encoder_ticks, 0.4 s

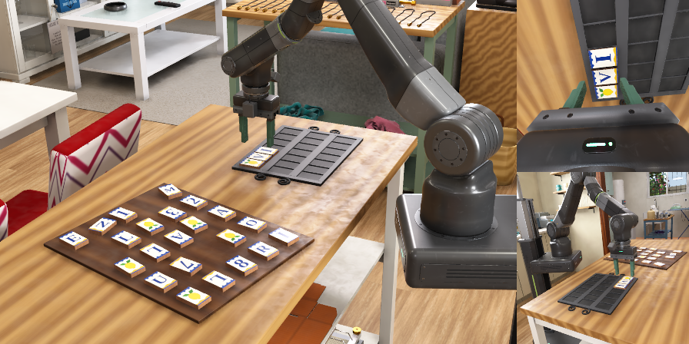R joints 37 55 70 0 56 -102, 498 -407 60, 0 0 -100, -91 41 0, 64. Torso joints 456. Camera 353 1395 834, 7 -90 -43, -100 -7 -2
2463,2668,2839,2044,2683,884,64,456

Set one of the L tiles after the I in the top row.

2354,2646,2868,2048,2681,1012,64,456
